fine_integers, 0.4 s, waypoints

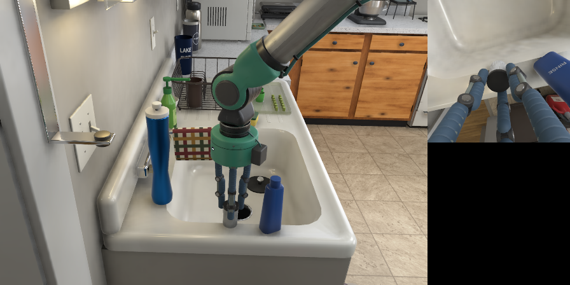R 369 650 52, 0 0 -100, 47 -88 0, 36. Camera -322 686 603, 88 1 -48, 2 -100 2
36889,65043,5232,30465,7543,-44,3559

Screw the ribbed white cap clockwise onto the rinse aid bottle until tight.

36875,64611,10194,30480,7546,-24,2601
